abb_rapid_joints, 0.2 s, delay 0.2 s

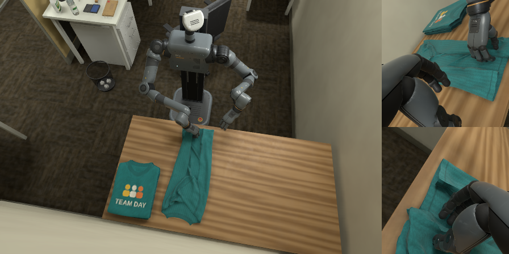R joints 51 21 -58 91 61 -69 -14, 517 97 22, -3 -15 -99, 14 98 -15, 26, tips 17 26 124, 25 69 125, 6 68 125, -14 68 121. L joints -4 51 15 132 70 -80 -8, 474 316 169, 5 -5 -100, -81 58 -7, 52, tips 17 -13 124, 27 -80 125, 6 -81 124, -16 -81 121. Torso joints 581. Base. Camera 1164 199 1557, -41 -7 -91, -17 99 0
T_ROB_R: MoveAbsJ [50.7,20.7,-58.1,90.8,61.0,-69.4,-14.2], vmax, fine, tool0;
T_ROB_R: g_MoveTo 26.2;
T_ROB_R: Set_thumb [17.0,25.6,123.7];
T_ROB_R: Set_index [25.5,68.6,124.7];
T_ROB_R: Set_middle [5.6,68.0,124.7];
T_ROB_R: Set_ring [-14.4,67.9,121.2];
T_ROB_L: MoveAbsJ [-4.5,51.1,15.3,131.7,70.5,-80.4,-8.0], vmax, fine, tool0;
T_ROB_L: g_MoveTo 51.6;
T_ROB_L: Set_thumb [16.7,-12.7,123.7];
T_ROB_L: Set_index [26.6,-80.5,124.6];
T_ROB_L: Set_middle [5.6,-81.2,124.3];
T_ROB_L: Set_ring [-15.7,-81.2,120.6];
Set_torso [581.0];
Set_base [0.0,0.0,0.0];

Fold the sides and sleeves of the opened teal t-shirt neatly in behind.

T_ROB_R: MoveAbsJ [50.6,21.1,-58.3,91.3,60.6,-69.8,-14.0], vmax, fine, tool0;
T_ROB_R: g_MoveTo 11.8;
T_ROB_R: Set_thumb [17.0,32.8,123.8];
T_ROB_R: Set_index [24.2,59.8,124.9];
T_ROB_R: Set_middle [5.6,59.8,124.7];
T_ROB_R: Set_ring [-13.1,58.0,121.3];
T_ROB_L: g_MoveTo 51.9;
T_ROB_L: Set_thumb [16.9,-12.7,123.6];
T_ROB_L: Set_index [26.8,-80.3,124.6];
T_ROB_L: Set_middle [5.6,-81.3,124.3];
T_ROB_L: Set_ring [-15.8,-80.9,120.6];
